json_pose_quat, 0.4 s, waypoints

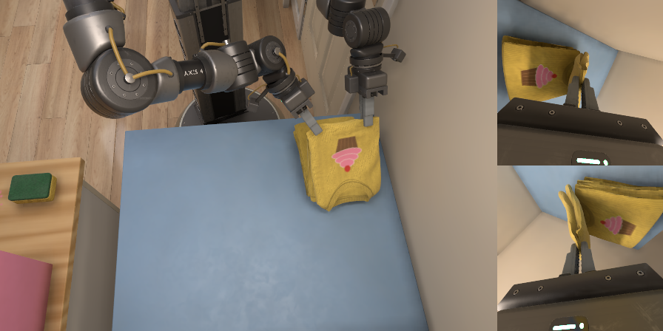R 460 82 957, 64 38 -67, -76 17 -63, 6. L 487 204 956, 62 -9 -78, 76 -17 63, 7. Camera 783 -210 1687, -37 14 -92, 38 93 -1
{"right": {"position": [0.460, 0.082, 0.957], "rotation": [0.397, -0.636, 0.655, -0.092], "gripper": 0.006}, "left": {"position": [0.487, 0.204, 0.956], "rotation": [0.244, 0.731, 0.596, 0.226], "gripper": 0.007}}

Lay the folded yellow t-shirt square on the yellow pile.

{"right": {"position": [0.396, 0.099, 0.887], "rotation": [0.440, -0.634, 0.615, -0.161]}, "left": {"position": [0.423, 0.220, 0.886], "rotation": [0.312, 0.702, 0.576, 0.279], "gripper": 0.006}}
